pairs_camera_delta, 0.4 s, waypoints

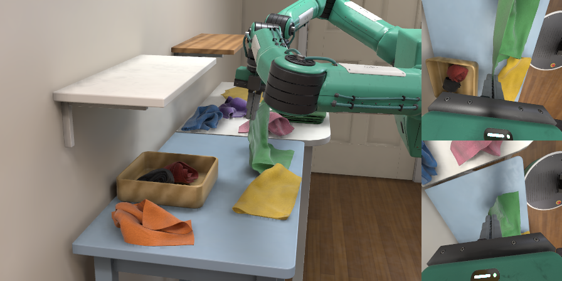R 176 -145 1575, -14 94 32, 95 22 -24, 2. L 109 -69 1353, -14 93 33, 95 22 -22, 2. Base. Camera 1328, 1 -95 -31

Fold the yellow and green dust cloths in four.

R: position x=-29 y=+22 z=+17 rotation rx=+1.3 ry=-1.2 rz=+3.8 grip=-1 | L: position x=-27 y=+20 z=+15 rotation rx=+1.4 ry=-1.2 rz=+3.8 grip=-2 | base forward=+0 left=+0 turn_left=+0.0
